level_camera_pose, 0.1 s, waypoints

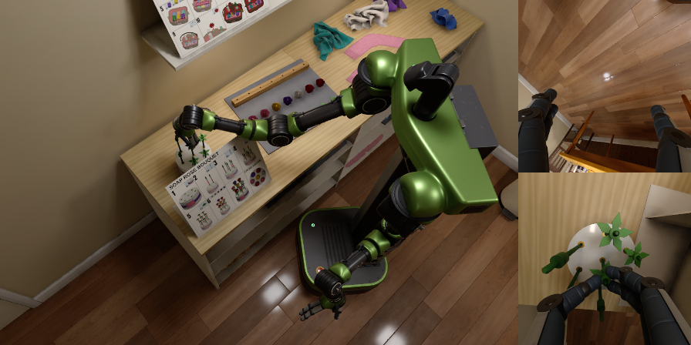R -285 1368 858, 6 100 -4, 83 -7 -55, 5, tips 0 -12 143, 12 9 145, -12 10 145. L 249 1563 190, -30 88 -37, 94 33 2, 126, tips 0 75 145, 12 -74 147, -12 -74 147. Base. Camera 2367, 1 88 47, 100 -1 0
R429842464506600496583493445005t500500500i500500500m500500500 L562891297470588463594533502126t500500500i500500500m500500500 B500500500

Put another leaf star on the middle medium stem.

R429842464506600496583493445000t500508496i500492496m500493496 L562891298470588463594533502126
